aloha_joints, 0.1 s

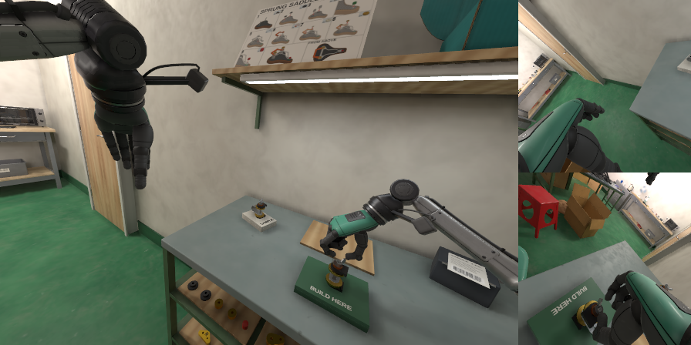R joints -37 67 71 111 110 -88 -45, 365 -446 966, 0 -1 -100, 64 77 -1, 12, tips 17 28 106, 18 66 107, 7 43 74, -10 40 66, -21 39 59. L joints 125 13 -76 76 74 -97 61, 563 -28 1164, 0 0 -100, -100 0 0, 96, tips 15 12 123, 21 -106 124, 4 -106 125, -13 -107 122, -28 -104 102. Torso joints 187. Base. Camera 172 -49 1280, 81 -52 -27, -51 -85 10
[2.175, 0.222, -1.323, 1.326, 1.296, -1.697, 1.057, 1.00, 0.015, 0.012, 0.123, 0.021, -0.106, 0.124, 0.004, -0.106, 0.125, -0.013, -0.107, 0.122, -0.028, -0.104, 0.102, -0.649, 1.172, 1.234, 1.942, 1.913, -1.540, -0.793, 0.12, 0.017, 0.028, 0.106, 0.018, 0.066, 0.107, 0.007, 0.043, 0.074, -0.010, 0.040, 0.066, -0.021, 0.039, 0.059, 0.187, 0.000, 0.000, 0.000]

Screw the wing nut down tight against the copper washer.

[2.176, 0.223, -1.323, 1.325, 1.296, -1.697, 1.057, 1.00, 0.015, 0.012, 0.123, 0.021, -0.106, 0.124, 0.004, -0.106, 0.125, -0.013, -0.107, 0.122, -0.028, -0.104, 0.102, -0.665, 1.358, 1.155, 1.745, 2.117, -1.715, -1.278, 0.12, 0.017, 0.028, 0.106, 0.018, 0.066, 0.107, 0.007, 0.044, 0.074, -0.010, 0.040, 0.066, -0.022, 0.039, 0.059, 0.187, 0.000, 0.000, 0.000]
